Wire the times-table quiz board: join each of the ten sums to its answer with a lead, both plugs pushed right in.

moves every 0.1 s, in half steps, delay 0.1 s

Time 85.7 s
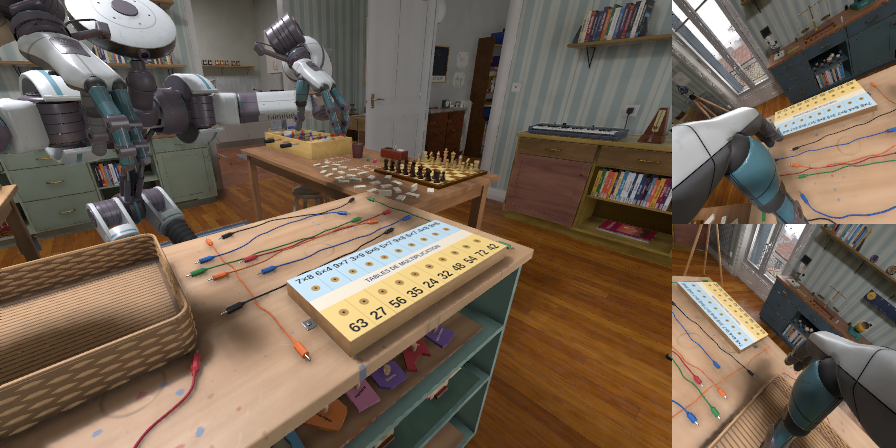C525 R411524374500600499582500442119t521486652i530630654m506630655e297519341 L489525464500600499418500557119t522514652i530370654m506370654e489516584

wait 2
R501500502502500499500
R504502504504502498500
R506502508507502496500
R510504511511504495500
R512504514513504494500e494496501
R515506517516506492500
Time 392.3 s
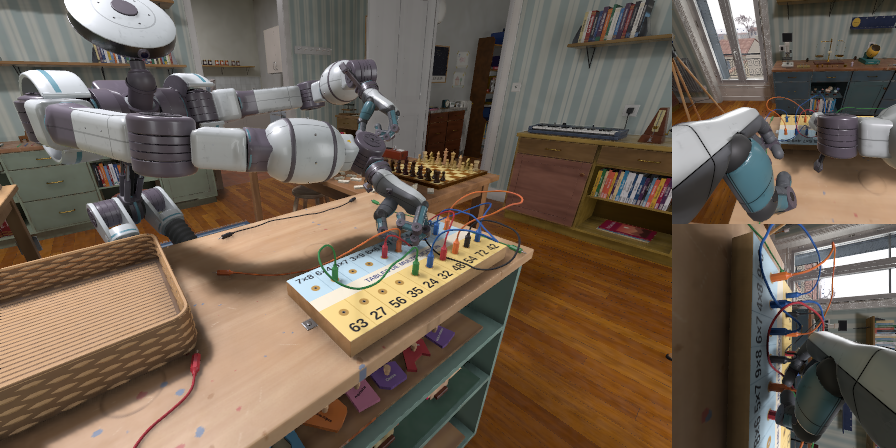C525 R534581396476565428595501469003t524541632i528574634m509554587e417526399 L528539476474588460416500554011t524464634i526419635m509446593e473510615

R504484509t500496501m500500506
R507466519i499503500m500500505
R508442521t500501500i499500500e507466510
R504422516i500499500m500501500e504464503 L499502498
R493398504506502499500m500500499 L488504486500504500500e506496495
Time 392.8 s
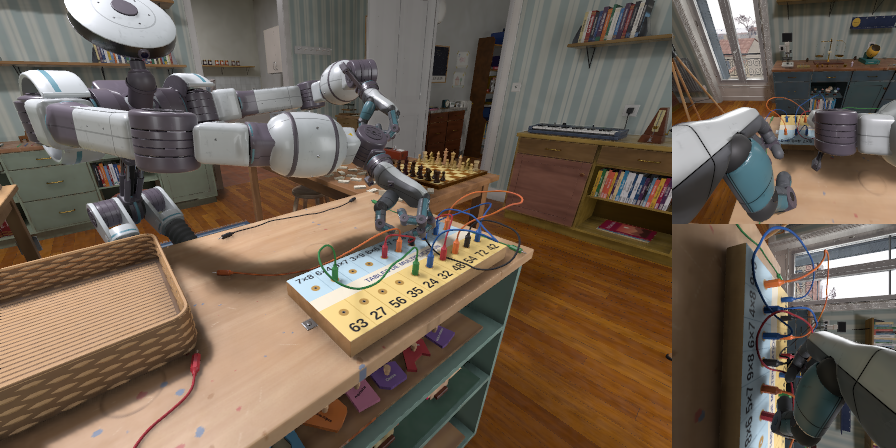C525 R535573399476564427595501470013t524535633i526582635m509554594e418521401 L529539476474588460416500554011t524464634i526419635m509446593e473510615

R477384489514504497500i500498500 L475506472498510501500e510492488
R444390463527508491500 L460510455499514503500e515494481
R412418443538510486500 L449518443497518504500e522498469
R389444425544512485500 L435520423497524504500e528498457
R380458421546512484500 L423522408496528504500e533498446
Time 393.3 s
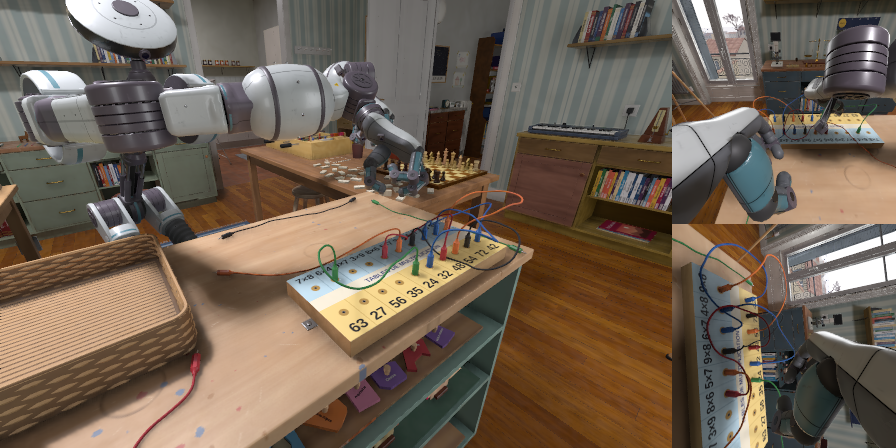C525 R522549393479579442594500465012t524536633i526580635m509554593e403512380 L520541466468587462422499563011t524464634i526419635m509446593e477509609

R377472423546512484500 L415524401496530504500e537502435
R374478422545512482500 L415526401496532506500e539508429
R374484422545512482500 L413524400496532506500e540504418
R374490422545512482500e355566415 L413526400496532506500e538508414
R374492422544512480500e351570429 L413524400496532506500e540512409
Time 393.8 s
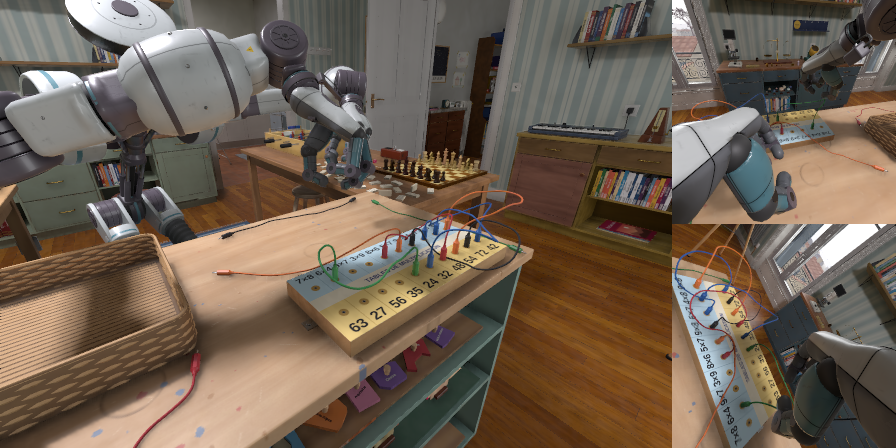C525 R492543376489597477590500457012t524536633i526580635m509554593e369521353 L498547442455584470442498581011t524464634i526419635m509446593e486510590

R371494421544512480500e342562438 L414528400496532506500e535518400
R371490421544512480500e331542448 L414528400496532506500e533520395
R371490421543512479500e327536461 L413530400496532506500e528524390
R371490421542512477500e321532473 L412536403497532508500e522532386
R375490424542512477500e321526486 L414544404497532508500e517538382
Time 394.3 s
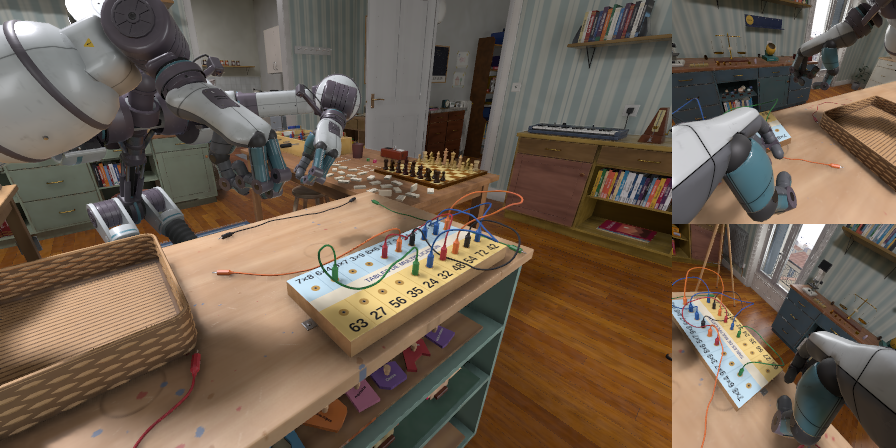C525 R465540361505599509587500450012t524536633i526580635m509554593e336531342 L478553420446582481464498593011t524464634i526419635m509446593e493514569

R389492434539510479500e340516497 L414554408499532507500e510546381
R407494443531508482500 L419562413499532507500e504552382
R428496458524506486500 L424574424499530507500e497562390
R448498468517506489500 L432586435499528507500e491570400
R471500483510504493500 L448586454498524505500e488566426
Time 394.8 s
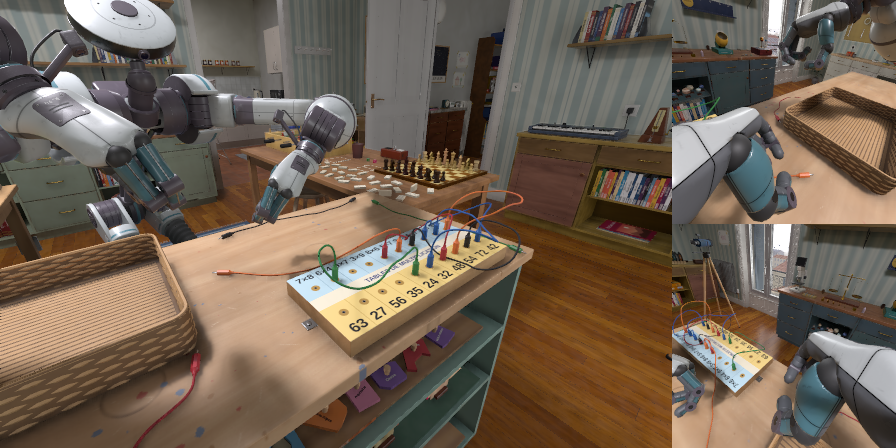C525 R438537346525590537582501443012t524536633i526580635m509554593e296535342 L455569397437578499494497600011t524464634i526419635m509446593e494529535

L465580475499516503500
L481566489498508501500
L487550497
L493530499500500500500
hold
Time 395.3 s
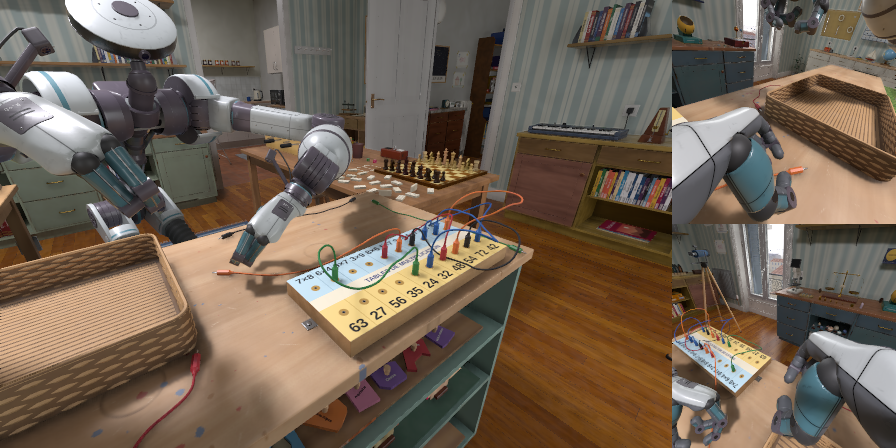C525 R436537345527588539581500442012t524536633i526580635m509554593e294535342 L448586392436576505505498600011t524464634i526419635m509446593e492539528

hold
hold
hold
hold
L483512493500498500500
L466526486e496504488
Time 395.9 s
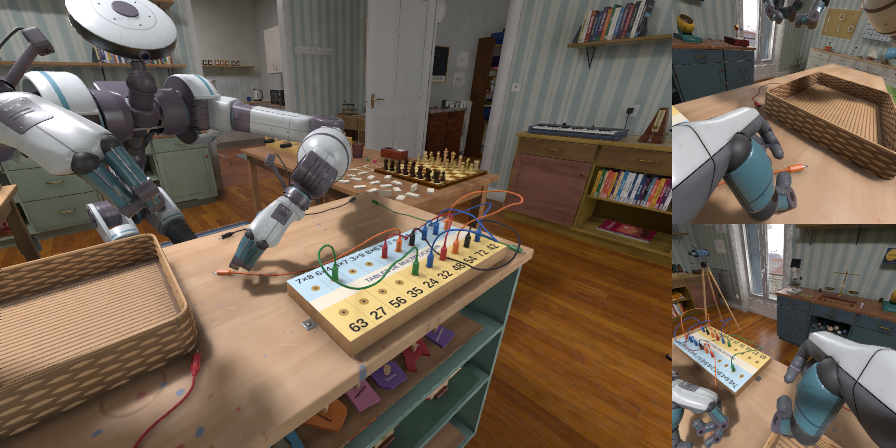C525 R436537345527588539581500442012t524536633i526580635m509554593e294535342 L447587392436576505505498600011t524464634i526419635m509446593e492539528

L462534486500498500500
L473532491
R500500500 L481526498
L487522500
L493512499
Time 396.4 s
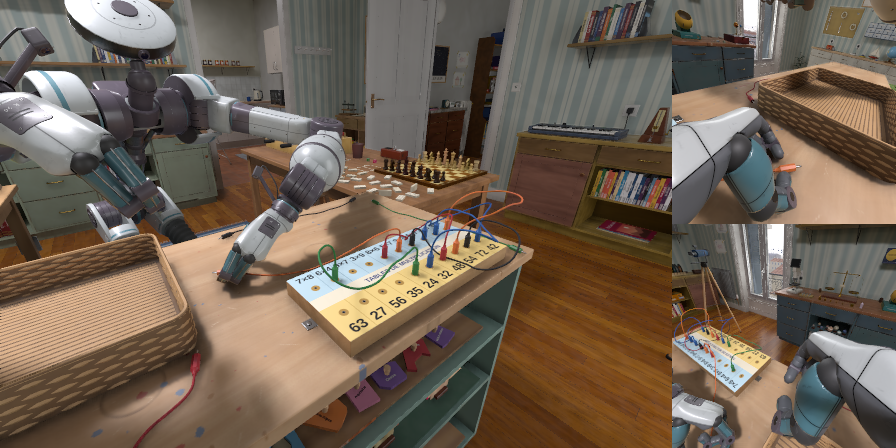C525 R436537345527588539581500442012t524536633i526580635m509554593e294535342 L440594389436576504503497600011t524464634i526419635m509446593e491542525

hold
hold
hold
hold
Lt500498500i500503500
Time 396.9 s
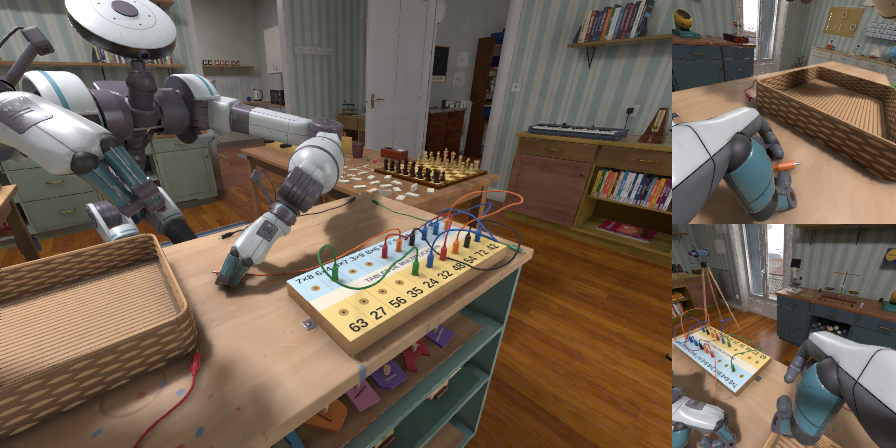C525 R436537345527588539581500442012t524536633i526580635m509554593e294535342 L440595389436576504503498600011t524464633i526420635m509446593e491542525

Lt500496500i501505500
hold
Lt500497500i501505500
Li500505500
Lt500498499i500505500
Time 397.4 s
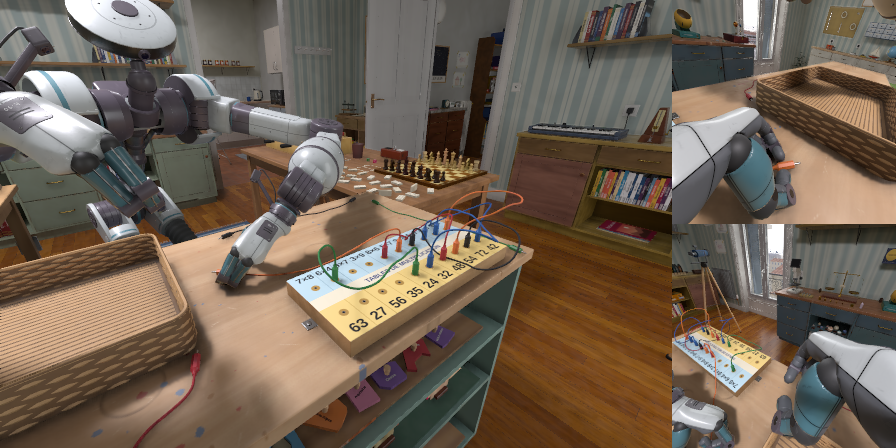C525 R436537345527588539581500442012t524536633i526580635m509554593e294535342 L440595389436576504503498600004t525461634i527425635m509446593e491542525

Lt499497499i500505500
Lt500496500i501505500
Lt500496500i501505500
Lt500499499i500502499m500500499
Lt501495498i501506497m500500497
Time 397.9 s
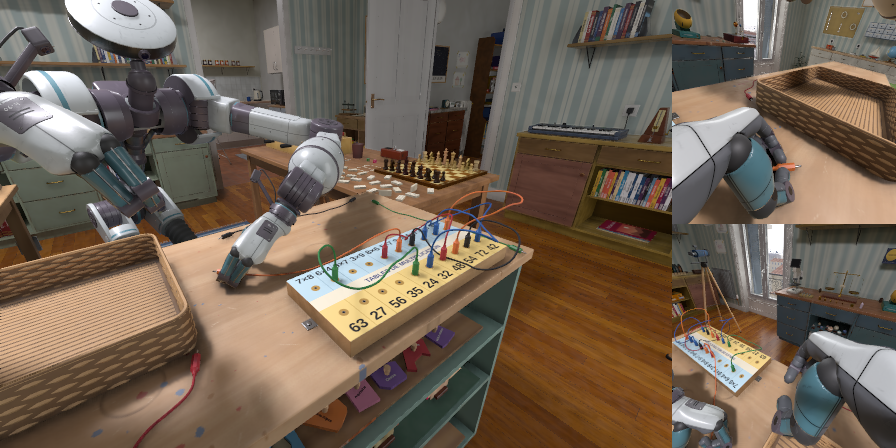C525 R436537345527588539581500442012t524536633i526580635m509554593e294535342 L440595389436576504503498600000t524458634i528431636m509446593e491542525

Lt501491496i502509495m500501496
Lm500501496
Lt501494498i501505498m500500496
Lt500495498i500504498m500500496
Lm500500496
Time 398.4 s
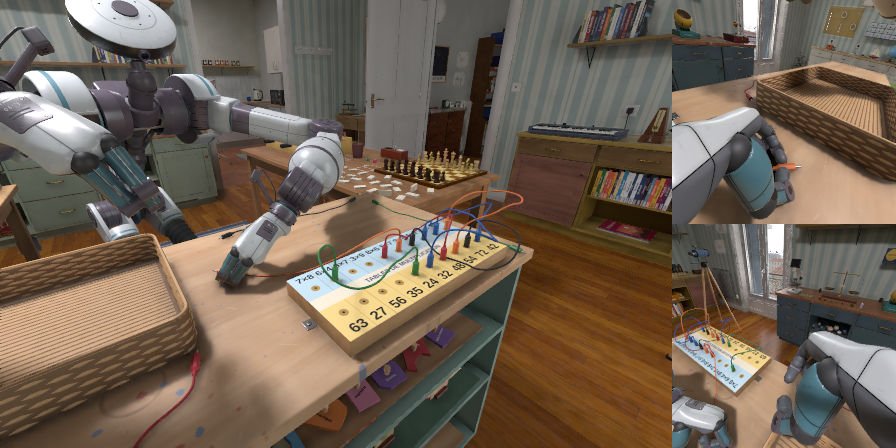C525 R436537345527588539581500442012t524536633i526580635m509554593e294535342 L440595389436576504503498600000t524457633i528432636m509446588e491542525

Lm500500496
L501498502m500500496
L507482501
L516462501499498498500m500500496e505476506
L528440497497496495500e509456505
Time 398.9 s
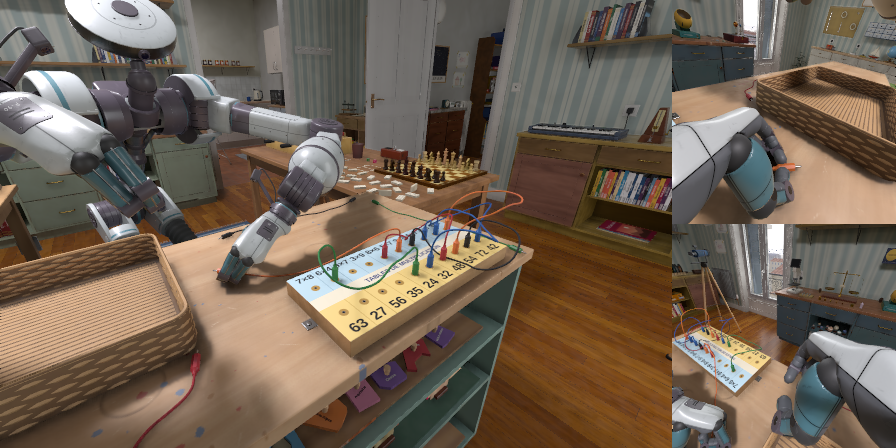C525 R436537345527588539581500442012t524536633i526580635m509554593e294535342 L440593389436576504503498600000t524457633i528432636m509446582e491540526

L536424496499494489500e511436508
L547402492500488478500m500498499e512404507
L556386488500482464500e511372508
L563378487499478458500i501505497m500498499e504356503
L564376484501478457500t501494498i501506497e494356496
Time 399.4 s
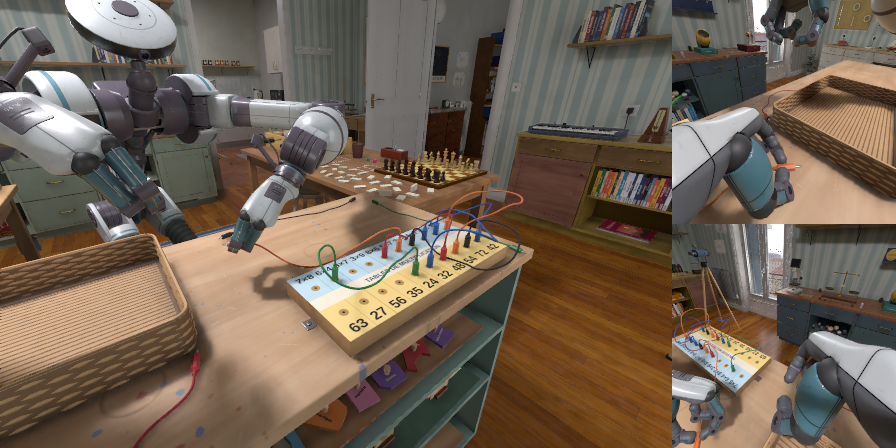C525 R436537345527588539581501442012t524536633i526580635m509554593e294535342 L451574388447585498495499600000t524457633i528432636m509445579e493523528

Re500498500 L569378481503478456500t501493497i501507496e485362492
L573384480506478457500t501492497i501508496e478370487
L580392481507476456500t501491496i502509495
L589396481510476457500t501490495
L598406481512478456500e464406464
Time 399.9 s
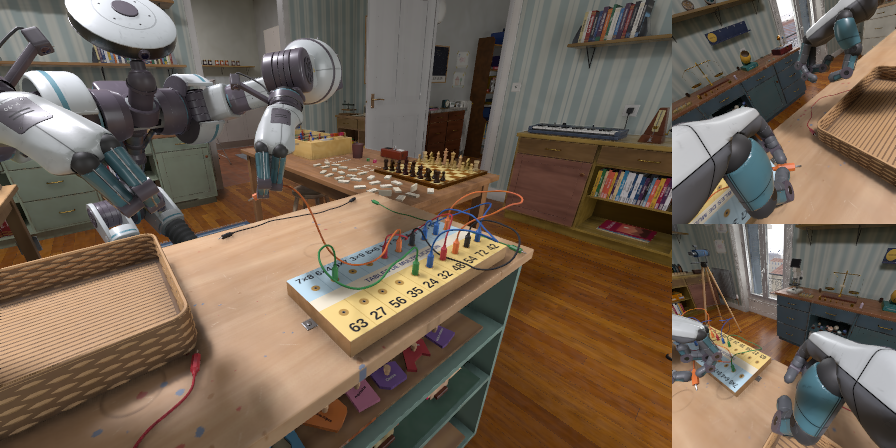C525 R436537345527588539581500442012t524536633i526580635m509554593e294534342 L472542383485599494473501596000t524457633i528432636m509444578e488485524

L607418481513476458500e463416461
L615432479514476457500i501510494e460428451
L619444479515476459500e461444439
L625456478517476458500e461458435
L630468478518476460500e461470426
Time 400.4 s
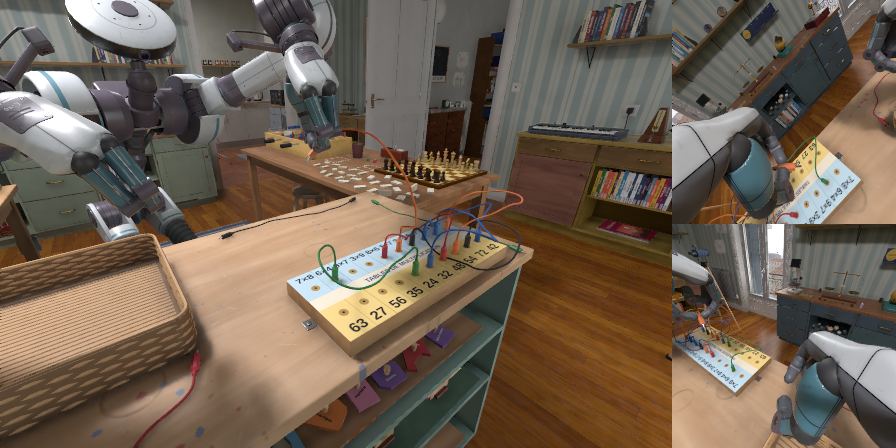C525 R436537345527588539581500442012t524536633i526580635m509554593e294534342 L501523378519598506455503589000t524457633i527432636m509444578e479469512

L632490477520476459500
L629514476523476460500e474528406
L603564478525476461500e479554403
L573608481525474461500e476562402
L530640485528474462500e471570401
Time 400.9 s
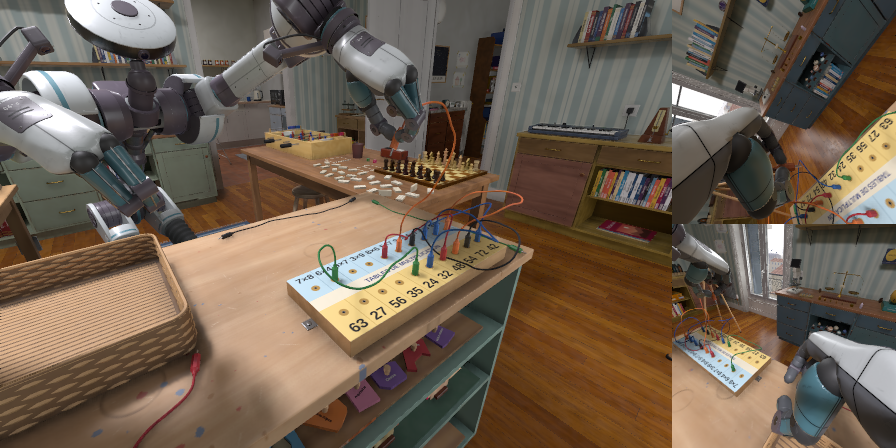C525 R436537345527588539581500442012t524536633i526580635m509554593e294535342 L531526374544584530438505579000t524457633i527432636m509444578e472475490

L496646488529476463500e474590408
L478650491523482471500e479594421
Re500498500 L478648495517488480500e487598442
L484628499508492489500e498592465
L487610500t501491496i502508495e505580482
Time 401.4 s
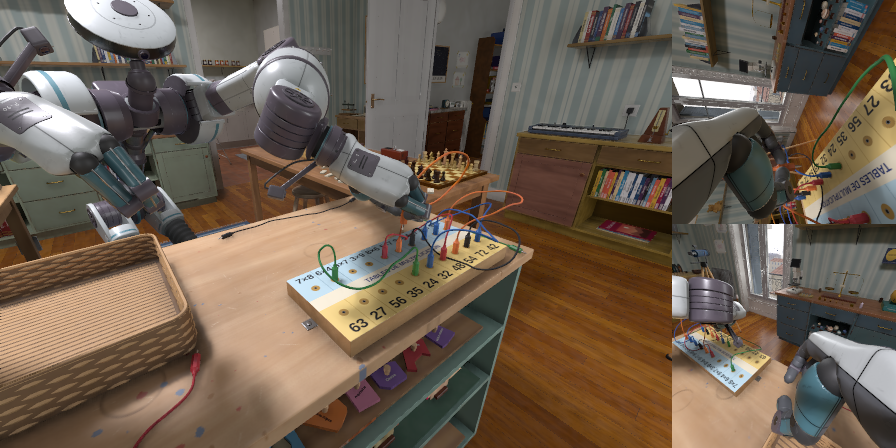C525 R436537345527588539581500442012t524536633i526580635m509554593e294534342 L531559373555565552427507568000t524457633i527432636m509444578e468497473

L494580501i502509495e503550492
L497560499502502499500t501493497i501507497
L504534494t501495498i501505498
L507520488
L512508483
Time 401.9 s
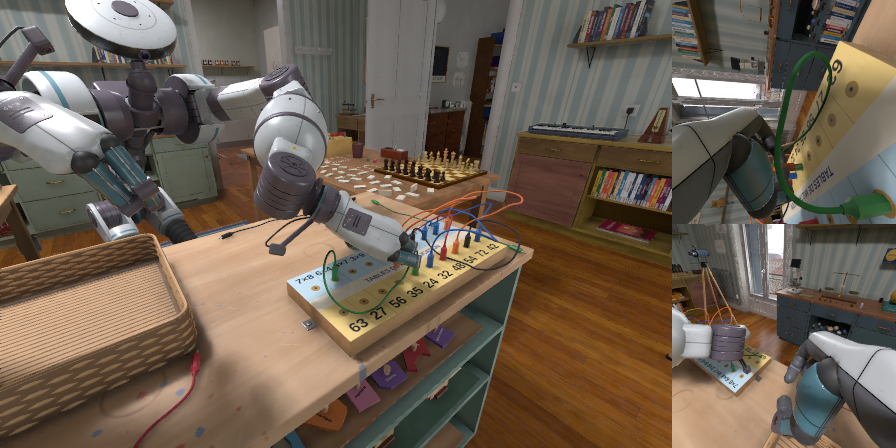C525 R436537345527588539581500442012t524536633i526580635m509554593e293534342 L531576373556564553427508568000t524457633i528432636m509444578e467506470

L510508484
hold
L503502496
hold
hold
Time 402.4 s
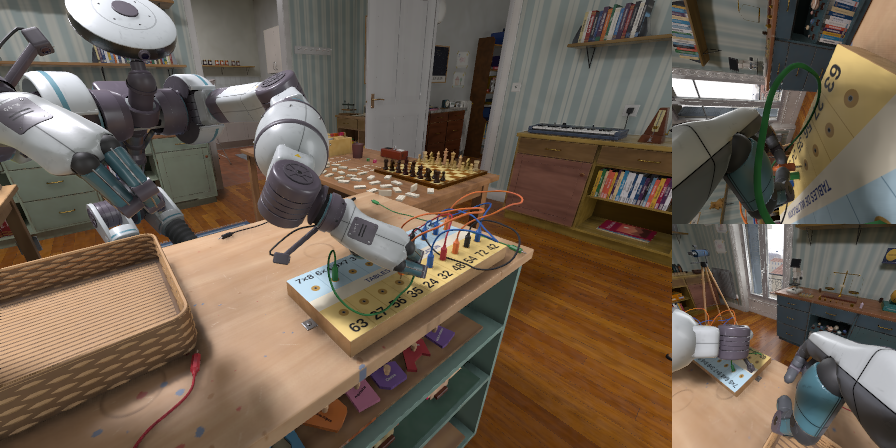C525 R436537345527588539581500442012t524536633i526580635m509554593e294534342 L532577370556564553427507568000t524457633i528432636m509444578e466509468

hold
hold
hold
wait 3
L497504499
L495508498497500499500e504514500
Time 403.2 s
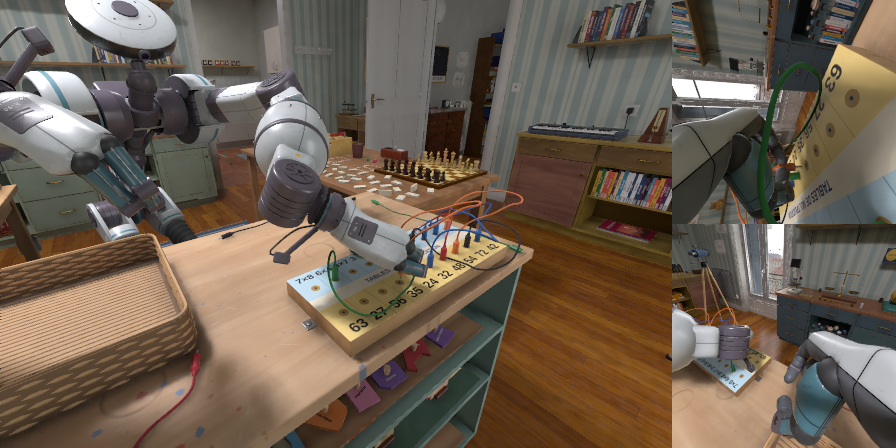C525 R436537345527588539581500442012t524536633i526580635m509554593e294534342 L532577370556564553427508568000t524457633i528432636m509444578e466509468

L494510496e505522502
L497510499e506522504
L499510498
L498510501
Lt500494498
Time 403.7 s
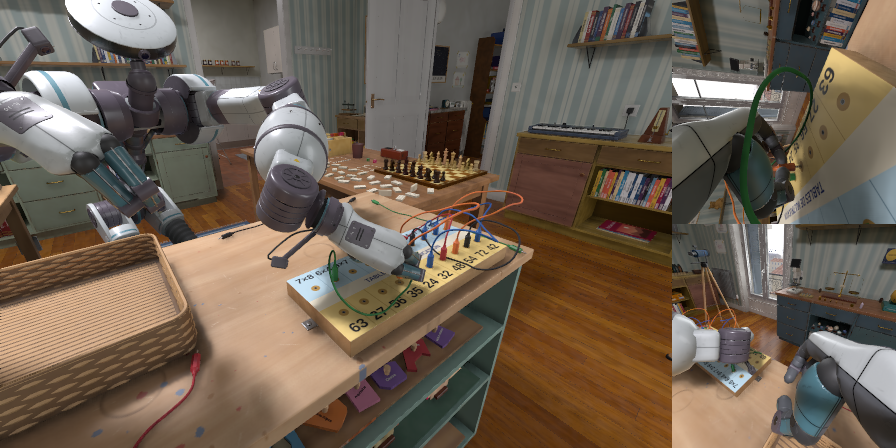C525 R436537345527588539581500442012t524536633i526580635m509554593e294534342 L532579369556564552427509568000t524457633i528432636m509444578e466513469

Lt501493497i501507496
L500504500t501492497
Lt501491496i501509495
Lt501490496i501510495
Lt502489495i502511494
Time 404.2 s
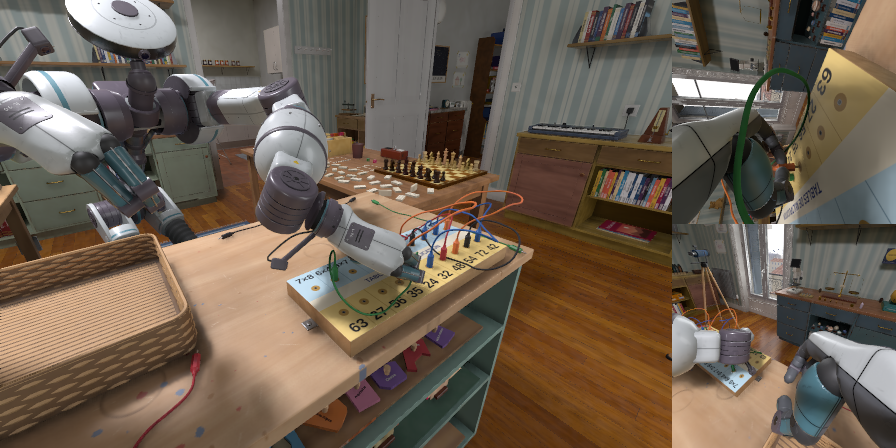C525 R436537345527588539581500442012t524536633i526580635m509554593e293534342 L531579369556564552427509568000t524457633i528432636m509444578e466513469

Li502511494
hold
hold
hold
hold
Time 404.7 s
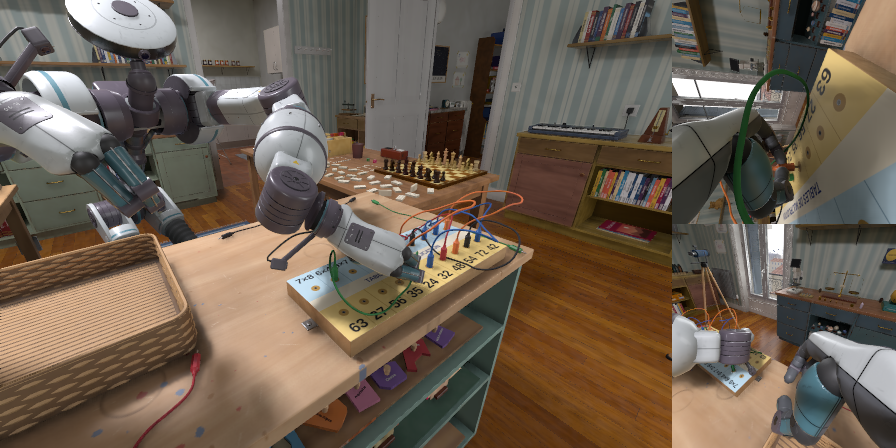C525 R436537345527588539581500442012t524536633i526580635m509554593e293534342 L531579369556564552427509568000t524457633i528432636m509444578e466513469

hold
L500506500
L501512502
L501516502
L503520501
L502516499
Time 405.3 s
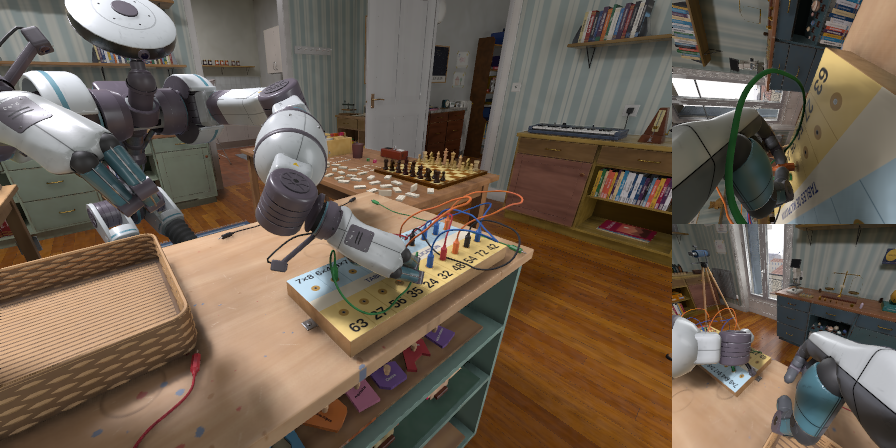C525 R436537345527588539581500442012t524536633i526580635m509554593e293534342 L531581370557564552427509568000t523457633i527432636m509444578e466514469

hold
L500512500
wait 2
L500506500t502490496i502510495m500501501
L501500502t502495498i501503497m500501506
L504494503t501501499i499495498m500502512
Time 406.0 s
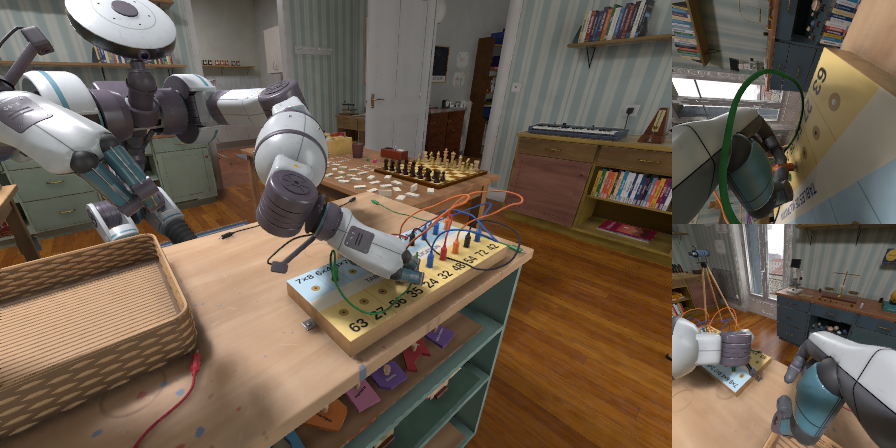C525 R436537345527588539581500442012t524536633i526580635m509554593e293534342 L531581369556564552427509568000t523456633i528431636m509444579e466514469

L504488504t501503500i499492499m500500510
L505482506t500504500i498492500m500499508
L506480508m500500503
L505486506i500499500m500500503
hold
